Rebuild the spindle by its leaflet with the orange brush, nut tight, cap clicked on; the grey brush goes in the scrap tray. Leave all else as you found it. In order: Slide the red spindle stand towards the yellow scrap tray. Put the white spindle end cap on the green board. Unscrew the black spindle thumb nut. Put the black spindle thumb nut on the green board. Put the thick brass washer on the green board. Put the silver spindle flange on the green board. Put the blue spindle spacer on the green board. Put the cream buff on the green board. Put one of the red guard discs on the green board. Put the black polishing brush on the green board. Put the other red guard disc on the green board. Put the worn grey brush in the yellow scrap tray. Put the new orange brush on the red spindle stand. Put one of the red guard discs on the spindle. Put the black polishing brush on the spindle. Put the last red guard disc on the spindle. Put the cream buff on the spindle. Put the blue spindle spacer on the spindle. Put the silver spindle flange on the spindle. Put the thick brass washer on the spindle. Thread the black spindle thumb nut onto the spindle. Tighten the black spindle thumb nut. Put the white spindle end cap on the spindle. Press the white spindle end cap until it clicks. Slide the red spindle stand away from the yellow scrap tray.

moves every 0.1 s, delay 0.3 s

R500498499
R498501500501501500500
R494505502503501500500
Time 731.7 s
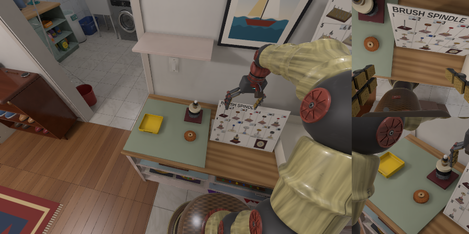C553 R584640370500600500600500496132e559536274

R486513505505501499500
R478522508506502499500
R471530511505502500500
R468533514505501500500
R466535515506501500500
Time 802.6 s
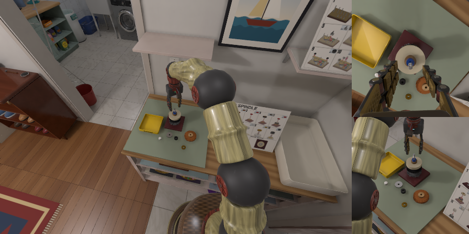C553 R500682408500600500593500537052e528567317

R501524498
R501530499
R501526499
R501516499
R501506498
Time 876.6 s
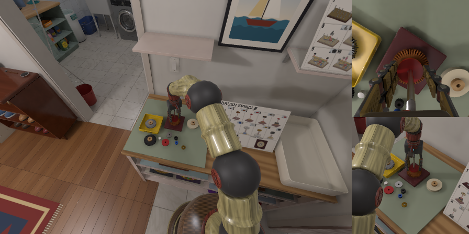C553 R500714408500600500593500536058e525583326

R501492499
R501486499
R501474499
R501465498
R501456499
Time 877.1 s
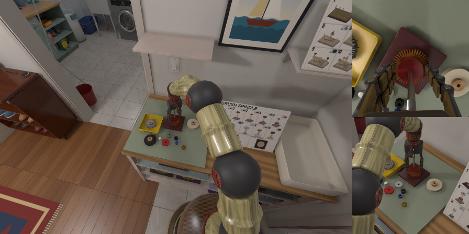C553 R500712408500600500593500536062e525581325

R501454499
R501453500
R500455499
R495465493
R487476487
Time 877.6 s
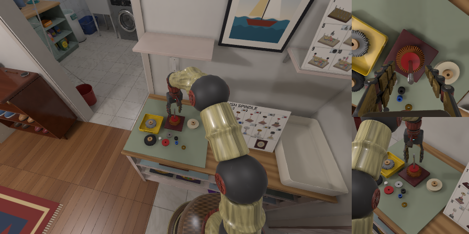C553 R500692408499600501593500536062e527570319

R475488477
R466496469
R462503463
R462507463
R463514465
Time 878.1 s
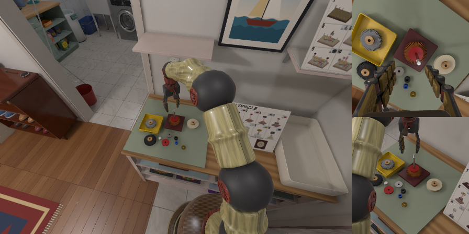C553 R492679401500600500593500536062e523563311

R464520467
R465524467
R466526468
R471531471
R477538476
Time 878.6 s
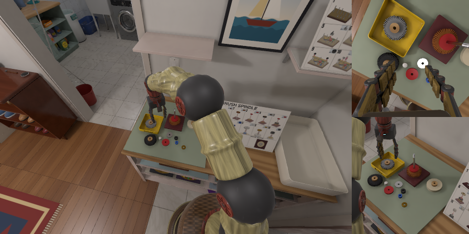C553 R471687383500600500593500536062e514563304

R484543484
R491543490
R497532495
R500519498
R502507499
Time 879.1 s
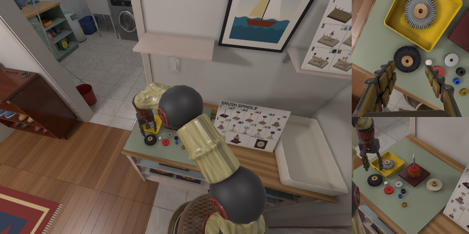C553 R458707372500600500593500536062e504572306

hold
R501498499
hold
hold
R501498499
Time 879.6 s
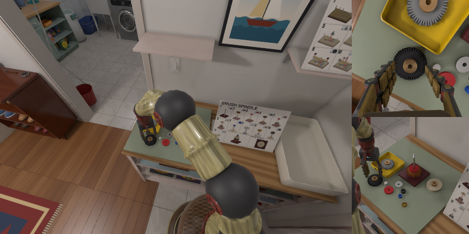C553 R458715371500600500593500536062e503575308

R501502499500499500485
R501508499
R501514499500500500500
R501515499
R501511499
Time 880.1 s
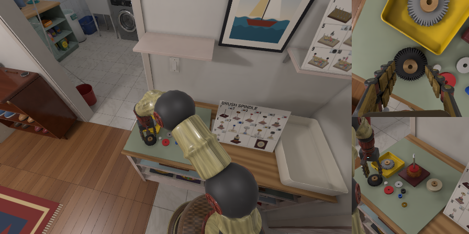C553 R457717371500600500593500537062e502576309

hold
hold
hold
hold
hold
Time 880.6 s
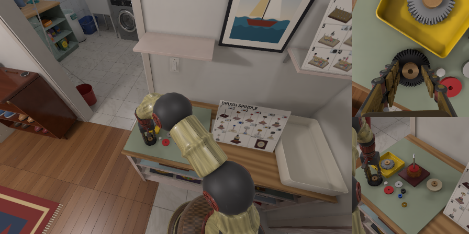C553 R458723371500600500593500537047e502579310

hold
R500498499500500500477
hold
R501498499
hold
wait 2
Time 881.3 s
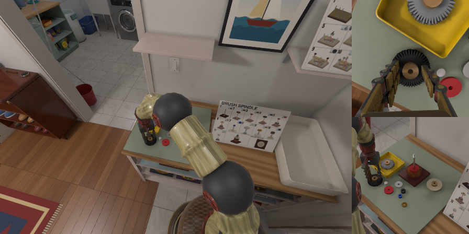C553 R457723371500600500593500537041e501579310

hold
hold
hold
R501498499500500500490
R501494499
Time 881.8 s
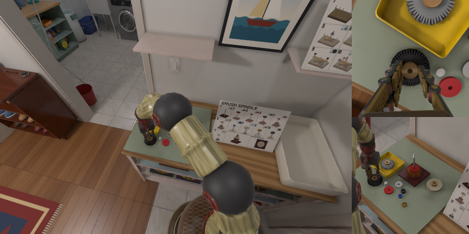C553 R457723371500600500593500537031e501579310

R501487499
R501475500
R503462500
R506452504
R512450508
R519453514
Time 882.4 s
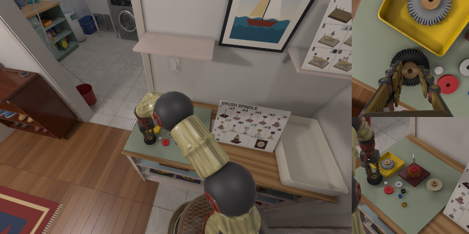C553 R458716371500600500593500537031e504574307

R525458521
R529463525
R533467527
R535470528
R535472529
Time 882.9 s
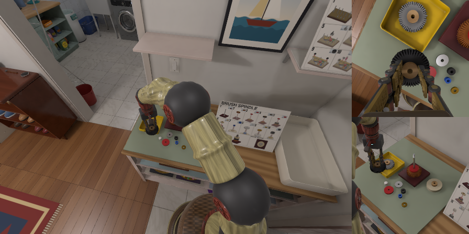C553 R466692379500600500593501537031e513563305

R536476530
R538483531
R538491531
R537497530
R530501524
